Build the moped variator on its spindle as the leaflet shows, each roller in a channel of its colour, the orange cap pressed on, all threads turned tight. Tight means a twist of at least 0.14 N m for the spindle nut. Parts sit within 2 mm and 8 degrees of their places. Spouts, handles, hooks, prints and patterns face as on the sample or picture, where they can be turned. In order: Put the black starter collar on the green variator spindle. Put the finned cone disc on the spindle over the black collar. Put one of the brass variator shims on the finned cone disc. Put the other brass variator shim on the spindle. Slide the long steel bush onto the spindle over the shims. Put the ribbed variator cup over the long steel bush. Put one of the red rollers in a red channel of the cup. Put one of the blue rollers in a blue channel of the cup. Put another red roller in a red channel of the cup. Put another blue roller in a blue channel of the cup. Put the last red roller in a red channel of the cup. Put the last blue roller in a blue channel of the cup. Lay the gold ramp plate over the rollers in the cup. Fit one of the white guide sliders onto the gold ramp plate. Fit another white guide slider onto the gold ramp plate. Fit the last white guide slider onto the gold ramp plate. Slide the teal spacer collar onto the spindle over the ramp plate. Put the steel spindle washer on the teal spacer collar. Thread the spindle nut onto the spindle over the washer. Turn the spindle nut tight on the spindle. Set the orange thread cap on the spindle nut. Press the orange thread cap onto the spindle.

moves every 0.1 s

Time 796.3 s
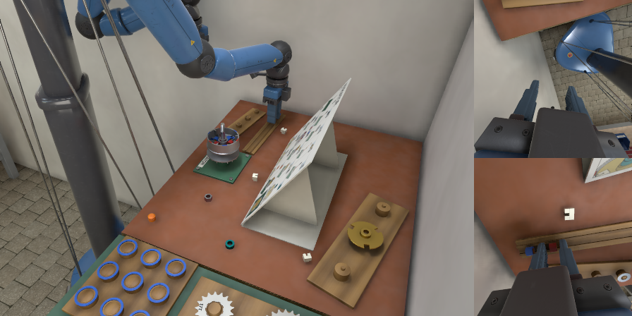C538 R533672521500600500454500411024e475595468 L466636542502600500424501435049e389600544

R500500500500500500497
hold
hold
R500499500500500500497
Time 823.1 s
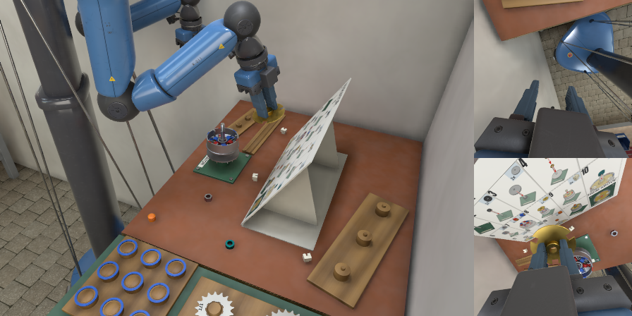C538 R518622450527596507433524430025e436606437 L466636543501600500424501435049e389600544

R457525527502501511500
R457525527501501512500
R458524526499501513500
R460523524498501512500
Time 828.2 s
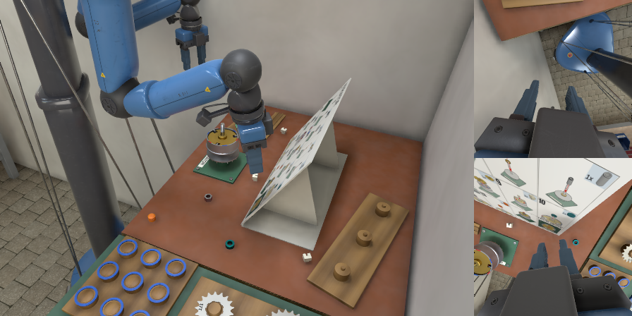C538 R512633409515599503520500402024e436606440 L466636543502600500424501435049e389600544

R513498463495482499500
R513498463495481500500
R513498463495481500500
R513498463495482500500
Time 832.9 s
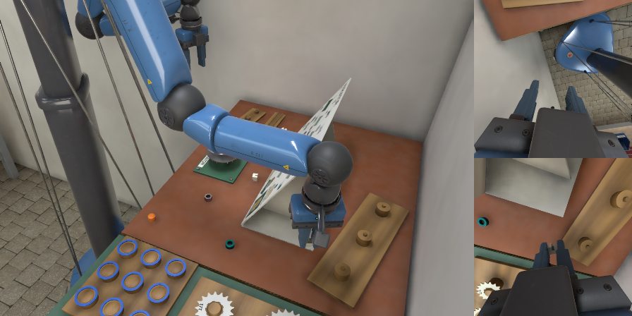C538 R538654377500599511600500503016e473599417 L466636543501600500424501435049e389600544

R488452483500513501500
R489453483499514500500
R491458484496513496500
R493462485493511492500
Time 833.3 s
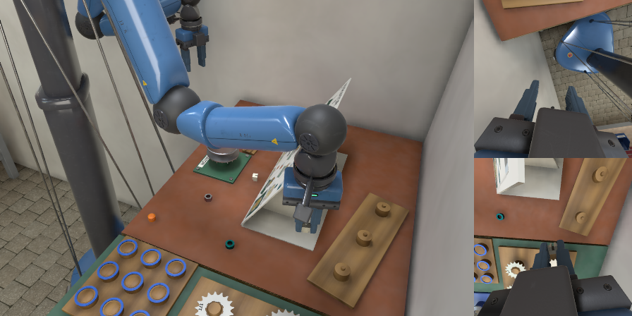C538 R534634370506600506599495484016e471599415 L466636542501600500424501435049e389600544

R493464487492511490500
R492465489492512489500
R491469496493513489500
R489475506495514491500
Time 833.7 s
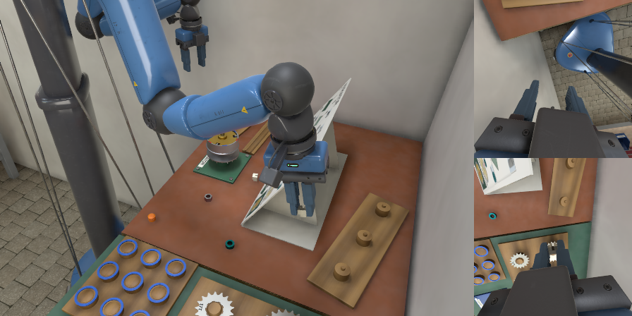C538 R530620367522597492591477467016e465601417 L466636542501600500424501435049e389600544

R487487522499515493500
R486498536503516495500
R485507545506515497500
R485513548507513500500
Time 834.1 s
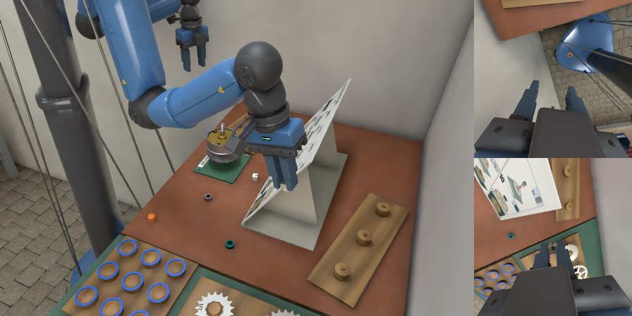C538 R523620384526596491579473445016e455605428 L466636543501600500424501435049e389600544

R486516549508512501500
R486516549509512502500
R485516549509512503500
R485516549508513504500
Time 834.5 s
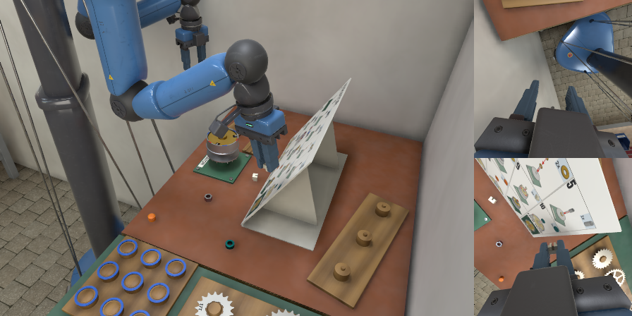C538 R517627405522598498568483429016e442606437 L466636542501600500424501435049e389600544

R484515549508513505500
R484515550507513506500
R484516550506513508500
R484516549505513508500
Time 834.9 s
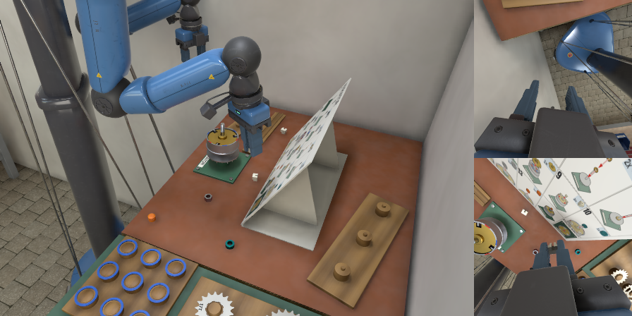C538 R510633428512599503552496415016e431606440 L466636543502600500424501435049e389600544

R485516548503513505500
R487516548502513502500
R487516548502514500500
R486515548502514499500
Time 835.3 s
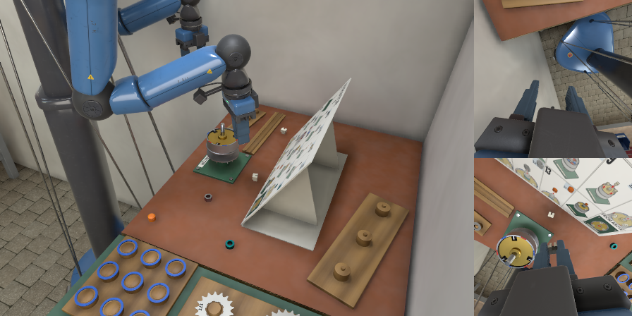C538 R504640449510599502533499406016e423604435 L466636542501600500424501435049e389600544

R487515548501513499500
R488514545501512499500
R491512534502509500500
R495508523502506500500
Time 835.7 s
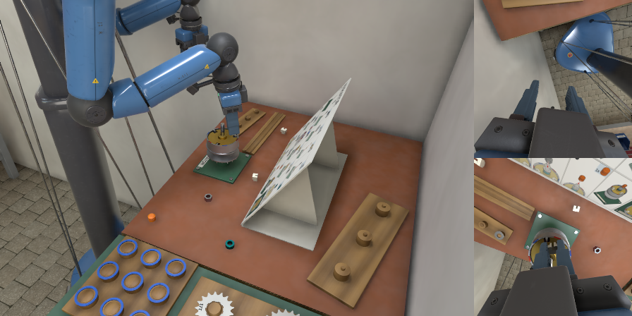C538 R499646466512599502518500402016e423604427 L466636543501600500424501435049e389600544

R498504512
hold
R500500500500500500500
hold
hold
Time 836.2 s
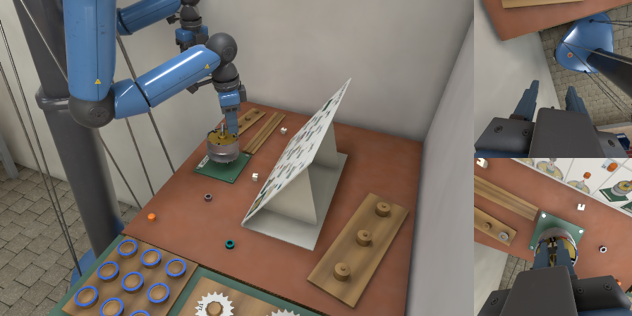C538 R499646467512599502516500401016e424604427 L466636542502600500424501435049e389600544

R500500500503500501500
R500501499507501501500
R500502498511502501500
R500503498514502502500
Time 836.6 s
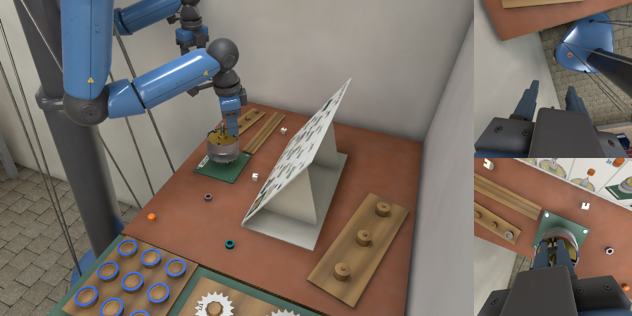C538 R499647467510598515514513402016e421603428 L466636543501600500424501435049e389600544

R501502498512502502500
R500502499509501501500
R500503500
R500503500501500500500
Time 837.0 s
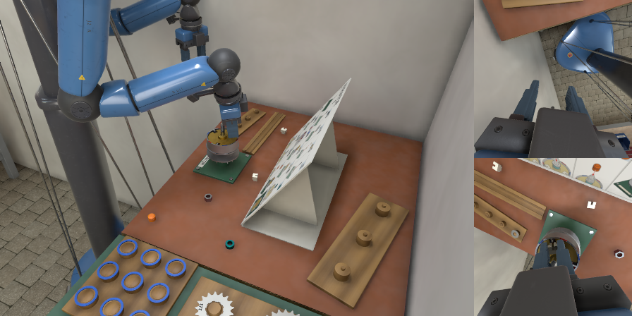C538 R499648467509596525513524404016e417603430 L466636542502600500424501435049e389600544

R501502501500499500500
R502501501500497500500
R502500501500496500500
R502500501500497500500
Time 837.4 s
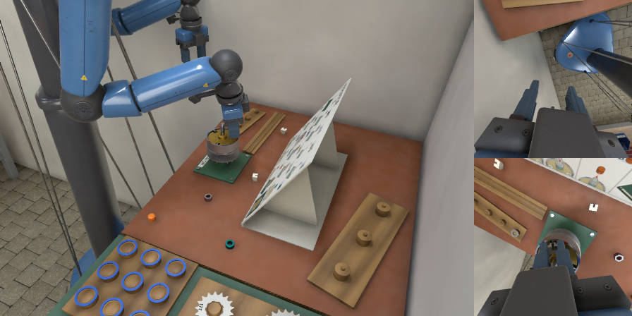C538 R500649467508596526517524404016e418603431 L466636542502600500424501435049e389600544

R502500501500497500500
R501500501500497500500
R501500501500497500500
R501501500500499500500
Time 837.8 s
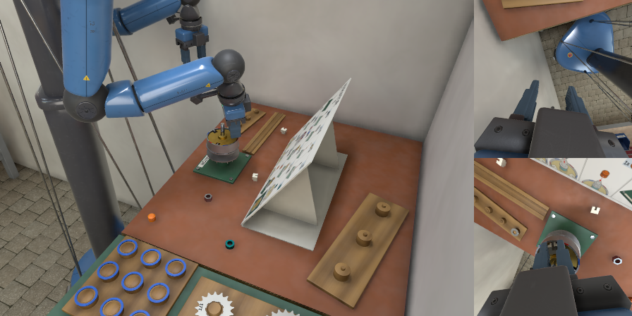C538 R500649467507596526521524405016e420603431 L466636542502600500424501435049e389600544

R500501499500504500500
R500500498500507500500
R500500497500509500500
R500500497500510500500
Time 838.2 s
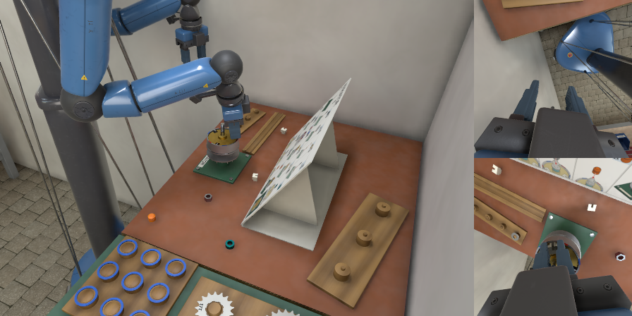C538 R500649466510596525510524404016e418603431 L466636543501600500424501435049e389600544

R500500497500509500500
R500500497499508500500
R500500498497508500500
R500501499495506500500
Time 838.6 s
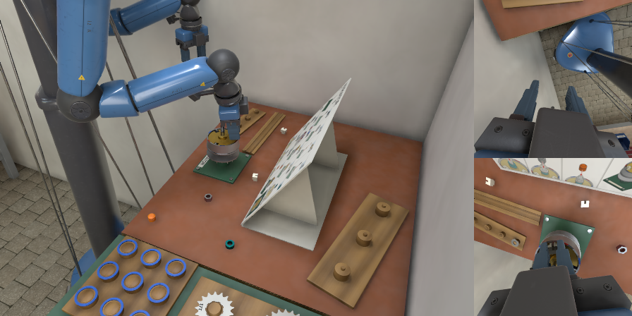C538 R500649466513597521498521402016e417603430 L466636543502600500424501435049e389600544

R500501499492505500500
R500502500491504500500
R500501500494502500500
hold
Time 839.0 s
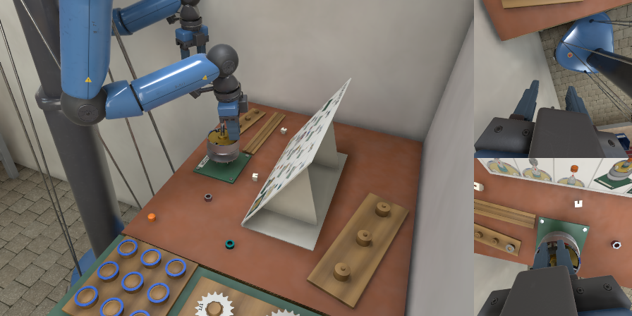C538 R500650465513599510493511401016e420603428 L466636543501600500424501435049e389600544

hold
R499500500497499501500
R499501501493499501500
R500501502493498500500
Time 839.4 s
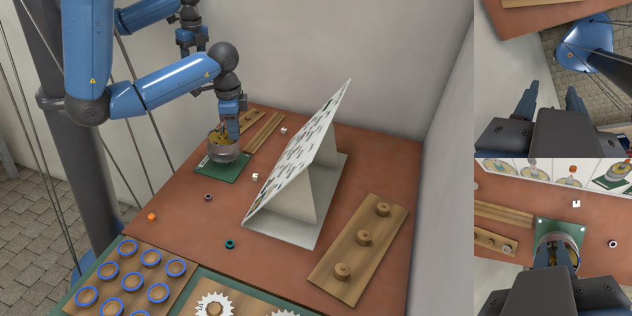C538 R500650466513599504494505400016e422604427 L466636542502600500424501435049e389600544

R500502502494496500500
R500502503496492500500
R500501504498489500500
R500500503500490500500
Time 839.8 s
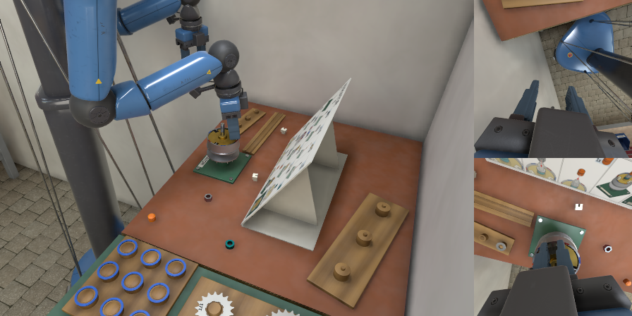C538 R500651467512599500507499400016e424604427 L466636543501600500424501435049e389600544

R499499502501492500500
R500499502500495500500
R500500501
hold
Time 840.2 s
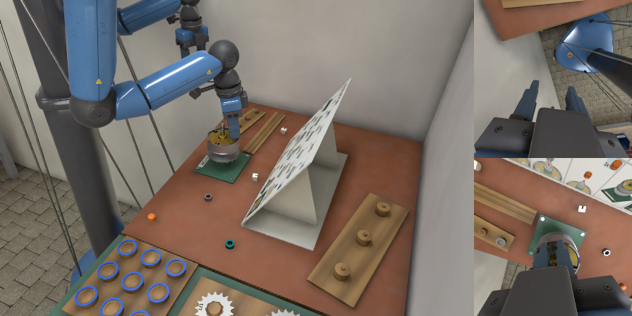C538 R500651467512599501513500401016e424604427 L466636542501600500424501435049e389600544

hold
R500500500500500500510
R500500500500500500508
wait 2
R500499500 L501500500500500500496
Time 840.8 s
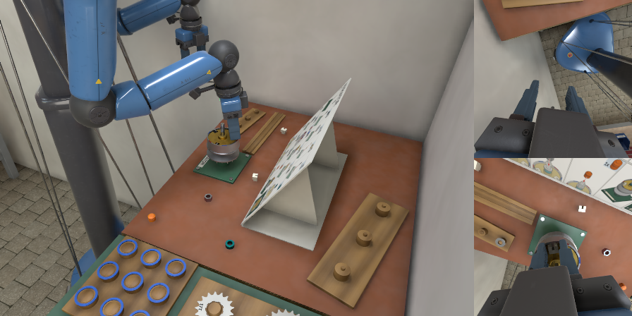C538 R500651467512599501513500401024e424604427 L466636543502600500424501435049e389600544

R500494500 L505500499500501500500
R501487499 L510501499500503499500
R505480496501500501500 L517502498500504498496
R509476493 L522502498500505498500
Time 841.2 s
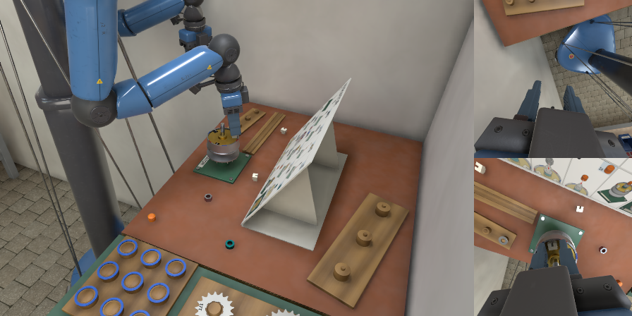C538 R501646467512599502513500401024e425604428 L470636542503600500422502438042e393601544

R515476486500500502500 L520501498500505499496
R519479482500500502500 L514501498500503499500
R516485485501500502500 L507501499500501499496
R509490490
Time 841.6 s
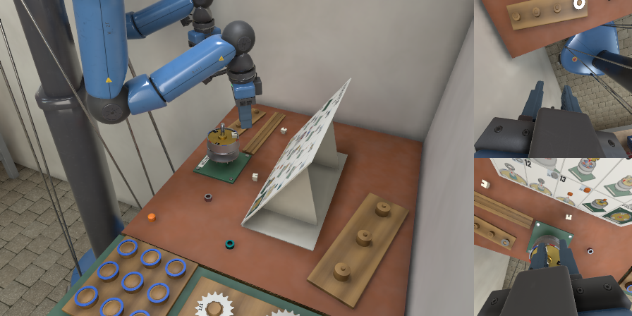C538 R508637460509600503513502401024e431606434 L477637541504600500419504442034e398603545

R503495495 L499499500500500500497
hold
R500500500
hold
